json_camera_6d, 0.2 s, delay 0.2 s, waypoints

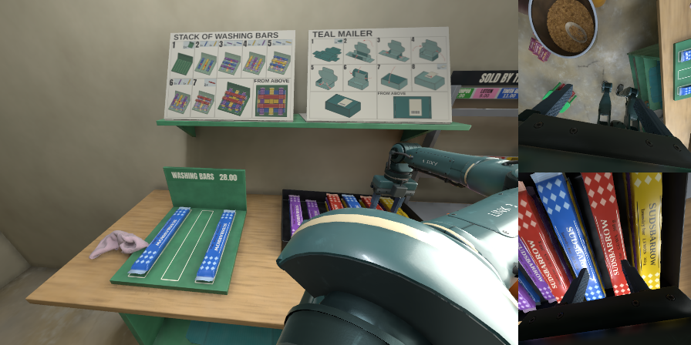R 441 128 613, 0 90 44, 99 7 -14, 59. L -454 154 17, 0 90 44, 57 -36 74, 110. Base. Head -55 26. Camera 506, 0 -90 -44
{"right": {"position": [0.441, 0.128, 0.613], "rotation": [0.151, -0.438, 0.886, 0.989, 0.067, -0.136], "gripper": 0.059}, "left": {"position": [-0.454, 0.154, 0.017], "rotation": [-0.819, -0.252, 0.515, 0.573, -0.361, 0.736], "gripper": 0.110}, "base": [0.000, 0.000, 0.000], "head": [-0.960, 0.455]}

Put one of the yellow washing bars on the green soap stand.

{"right": {"position": [0.528, 0.120, 0.617], "rotation": [0.092, -0.438, 0.894, 0.996, 0.048, -0.079], "gripper": 0.059}, "left": {"position": [-0.454, 0.154, 0.017], "rotation": [-0.819, -0.252, 0.515, 0.574, -0.360, 0.736], "gripper": 0.110}, "base": [0.000, 0.000, 0.000], "head": [-0.959, 0.455]}
